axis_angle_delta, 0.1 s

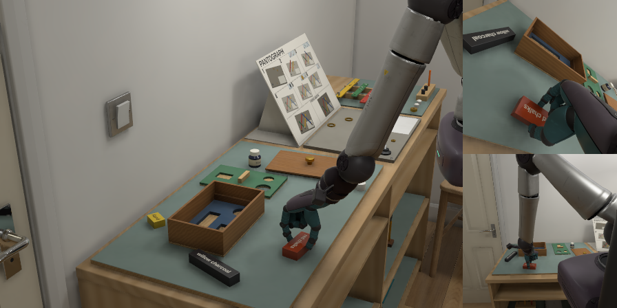R 438 242 37, 0 0 -100, 94 -35 0, 19, tips 15 24 124, 15 72 125, 6 44 66, -10 40 59, -21 40 53. Base. Camera 266 1434 768, 24 -88 -40, -97 -26 -2

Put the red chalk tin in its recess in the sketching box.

position: 0.0 0.0 -0.1; gripper: 0.5; thumb: 0.1 1.0 -0.2; index: 0.1 -1.0 -0.2; middle: 0.0 0.0 -0.3; ring: 0.0 0.1 -0.2; little: 0.0 0.1 -0.2
base: 0.0 0.0 0.0
